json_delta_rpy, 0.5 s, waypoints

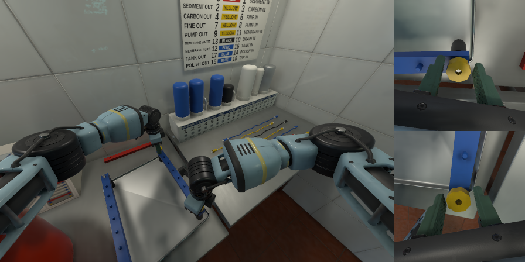R 368 -10 102, 0 1 -100, 85 -53 0, 40. L 648 202 102, -1 0 -100, 93 38 0, 41. Base. Head 0 40. Camera 179 0 614, 77 0 -64, 0 -100 0

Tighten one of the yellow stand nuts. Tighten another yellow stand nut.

{"right": {"position": {"x": -0.2, "y": -0.5, "z": 0.5}, "rotation": {"roll": -0.2, "pitch": 0.0, "yaw": 61.7}}, "left": {"position": {"x": -0.3, "y": -0.1, "z": 0.9}, "rotation": {"roll": 0.0, "pitch": 0.0, "yaw": 61.7}}}
